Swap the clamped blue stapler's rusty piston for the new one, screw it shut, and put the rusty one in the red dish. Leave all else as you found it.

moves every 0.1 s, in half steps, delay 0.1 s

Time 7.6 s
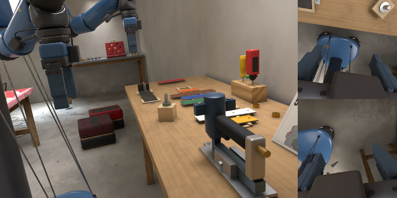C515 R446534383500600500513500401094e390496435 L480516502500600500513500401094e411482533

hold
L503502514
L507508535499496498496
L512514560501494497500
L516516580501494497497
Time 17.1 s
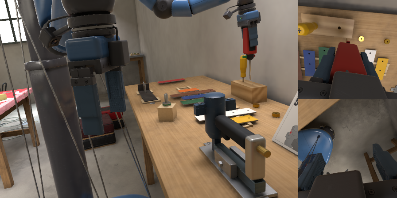C515 R477534342500600500478500402094e441496410 L601522500512599500504500400046e517473518

L438478420499518501500
L438482420499520501500
L438484420500520500500
L438486420500520500500
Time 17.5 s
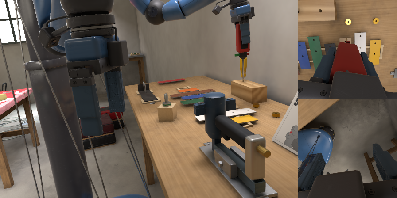C515 R477534341500600500478500402094e441496410 L587518482512599499489500401046e508479512

L438484420499520501500
L436484421499518501500
L436484421500518500500
L438484420500520500500
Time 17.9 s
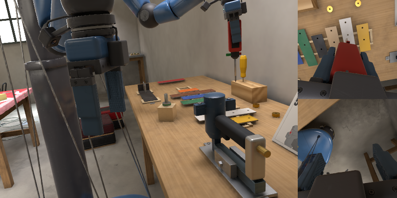C515 R477534341500600500478500402094e441496410 L573515465511599497475500403046e501482505

L438482420500520503500
L438482420500518503500
L436484421500518500500
L436484421499520499500
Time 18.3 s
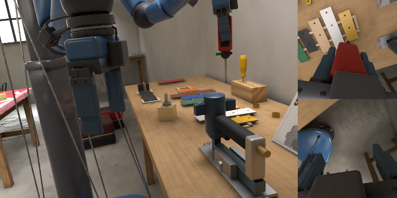C515 R477534341500600500478500402094e441496410 L559511447510599496461500408046e496482498

L438482423500520500500
L438482423500518500500
L441484425499518501500
L447486434499516501500
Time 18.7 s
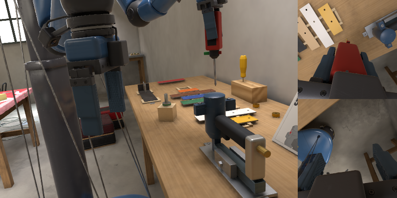C515 R477534341500600500478500402094e441496410 L545508429510599494448500415046e491480490

L459488447500512500500
L473490465500510500500
L485494484
hold
